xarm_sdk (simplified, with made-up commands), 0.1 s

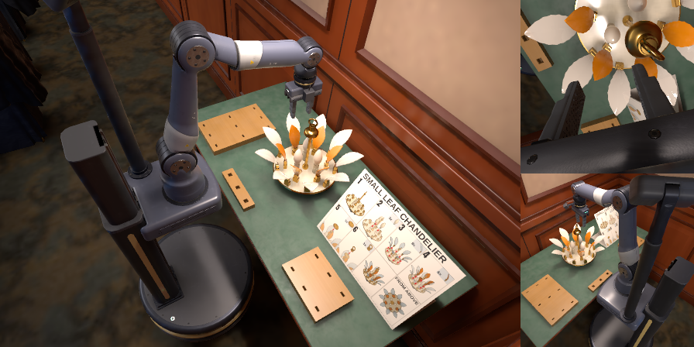R 493 -51 347, 1 0 -100, 99 -10 1, 50. Base. Camera -55 -752 1096, 31 55 -78, 88 -48 1
arm.set_servo_cartesian([492.5, -51.4, 347.1, 179.2, -0.2, 84.2])
arm.set_gripper_position(388)
base.move(0.0, 0.0, 0.0)

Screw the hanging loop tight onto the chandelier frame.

arm.set_servo_cartesian([452.4, -45.9, 356.8, 179.5, -0.2, 84.2])
base.move(0.0, -0.1, 0.0)
